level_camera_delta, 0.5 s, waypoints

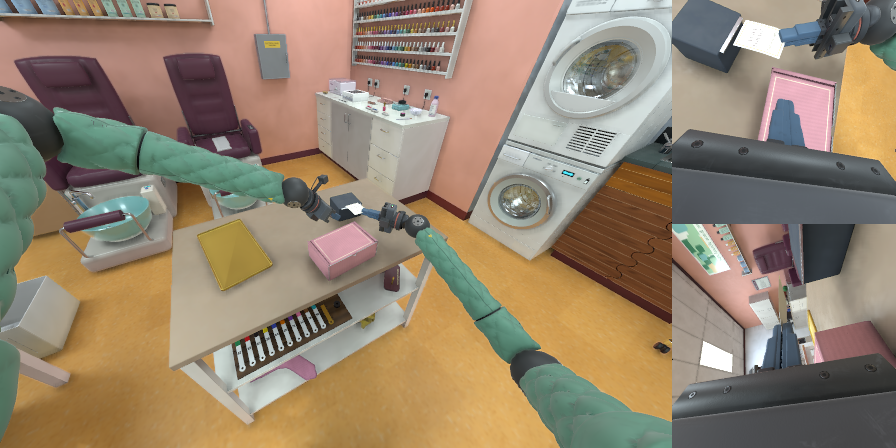R 117 535 734, -88 3 48, 2 100 -3, 0. L 0 488 641, 59 71 39, 55 0 -83, 0. Base. Head -2 39. Camera 656, 0 63 78, 100 0 0

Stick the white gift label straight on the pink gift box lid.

R484495388488487494502 L501500500500500500502 B500500500 E500500
